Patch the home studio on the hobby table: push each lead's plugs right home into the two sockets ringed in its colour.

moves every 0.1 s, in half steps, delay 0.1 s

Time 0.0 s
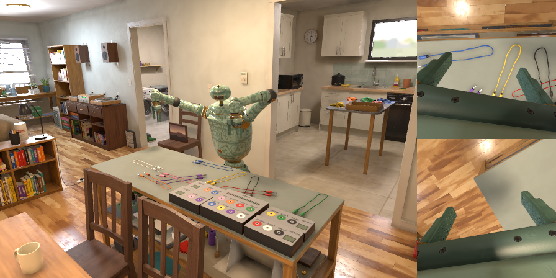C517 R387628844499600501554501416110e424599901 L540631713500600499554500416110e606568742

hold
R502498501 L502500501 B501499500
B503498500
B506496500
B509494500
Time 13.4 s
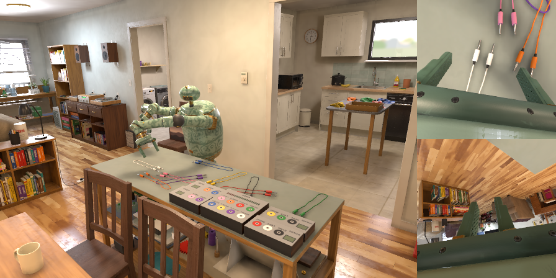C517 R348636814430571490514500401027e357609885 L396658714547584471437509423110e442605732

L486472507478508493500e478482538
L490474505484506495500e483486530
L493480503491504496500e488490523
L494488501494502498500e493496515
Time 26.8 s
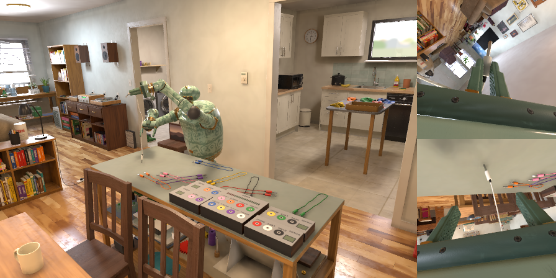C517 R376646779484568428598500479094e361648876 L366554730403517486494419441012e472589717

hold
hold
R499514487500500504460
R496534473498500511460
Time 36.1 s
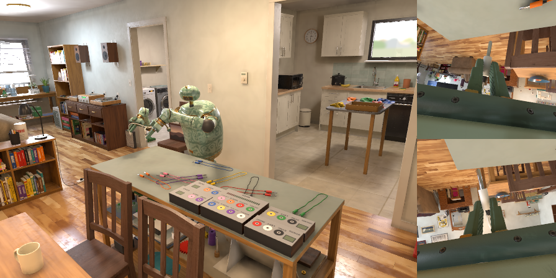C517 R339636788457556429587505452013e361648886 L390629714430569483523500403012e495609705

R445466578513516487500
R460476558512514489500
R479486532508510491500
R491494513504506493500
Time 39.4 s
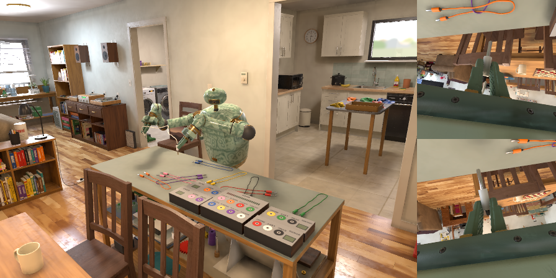C517 R381629738462568437585499448013e404636830 L451629653432569477532500405012e557609652

B495542507
B495536506
B496529505
B497521504
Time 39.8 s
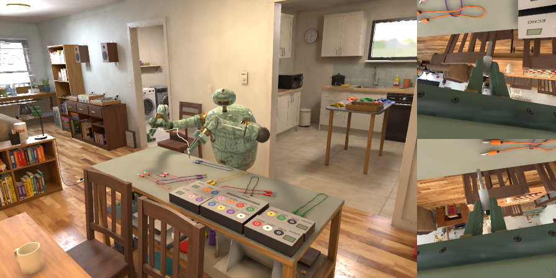C517 R396629721464568437586500450013e417636814 L468629637432569475534500406012e574609640

B498514503
hold
B500505501
B500511502
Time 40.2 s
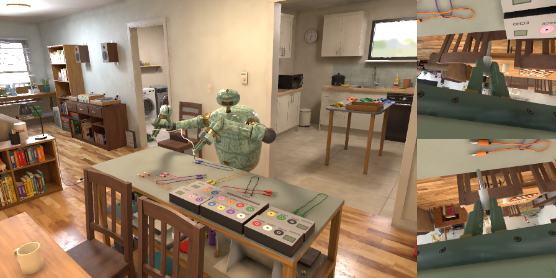C517 R401629715464568436587500451013e421636808 L474629632433569475535500406012e580609635

B500520503
B500528505
B500536507
B500543508
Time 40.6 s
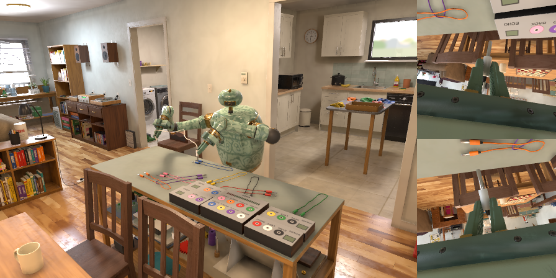C517 R407629708465568436587499451013e426636801 L481629626433569474536499407012e586609629

B500550509
B500554510
B499559510
B499561511
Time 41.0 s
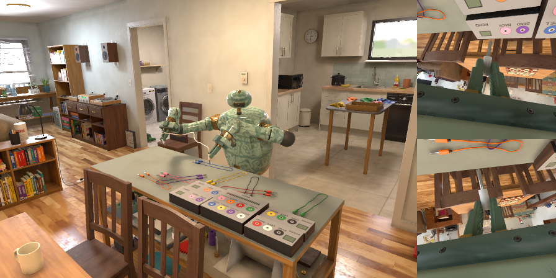C517 R422629688467568435589499454013e439636781 L498629607434569472538499408012e604609614

B500563511
B500563512
B499563512
B499561511
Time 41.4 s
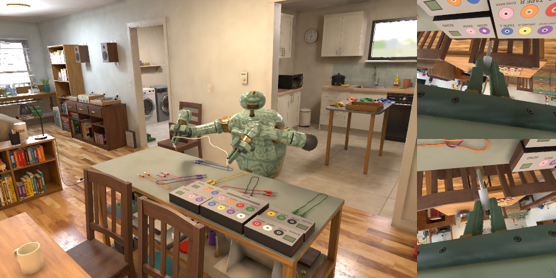C517 R443629662469568434590499457013e457636756 L522629585435569470542499409012e628609595

B500558510
B500554510
B499548509
B499542508
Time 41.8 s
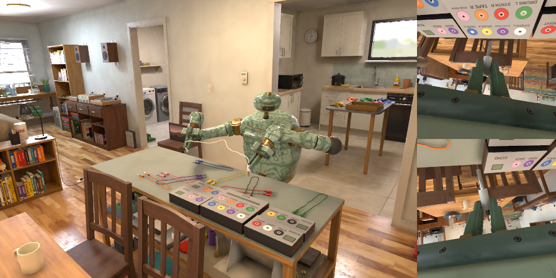C517 R464629639471568433592499460013e474636734 L545629564436569468544500410012e650609578

B500535506
B500527505
B500519503
B500509502
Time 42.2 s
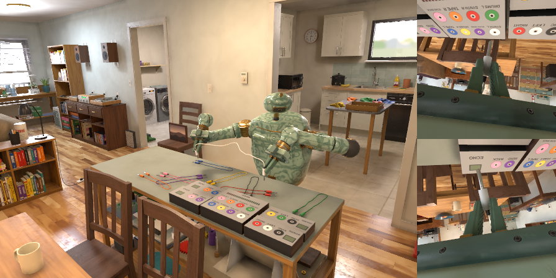C517 R477629625472568432592500462013e486636720 L560629552436569467546500411012e664609568

hold
hold
hold
hold
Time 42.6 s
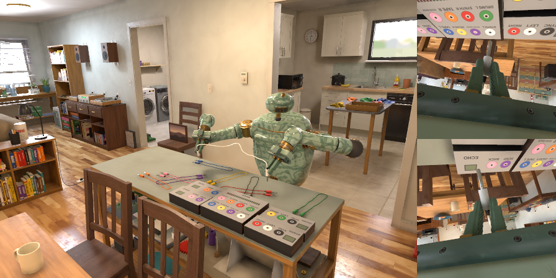C517 R479629624473568432592499462013e487636718 L562629551437569466546499411012e666609567

R511498486494494501500 L500504478500496500500
R523500467492490502500 L496510455500492500500
R540502442489488502500 L492520428500488500500
R554504423489486502500 L489526407499488502500
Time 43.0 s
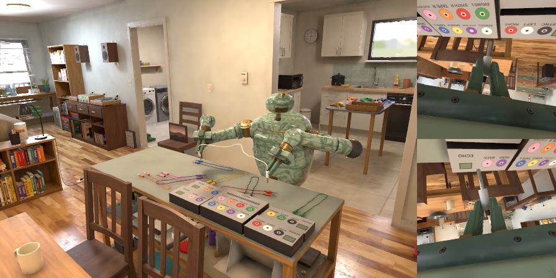C517 R481629620475566429594499466013e488638716 L561630546438570465549500413012e665610567

R560504418489486502500 L487532399499488502500
R560504418489486502500 L489536400499488502500
R560504418489488502500 L487542406499488502500
R560504418490488501500 L487552410497490501500
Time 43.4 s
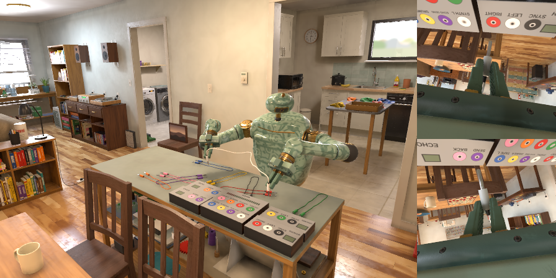C517 R493630603482560422597498476013e491641702 L558637525441570460556500417012e659614565

R560504418490488501500 L487566425498492499500
R559504417489488502500 L486574444e467528500
R560502418489488502500 L490562467
R560502418489488502500 L496544488499498502500
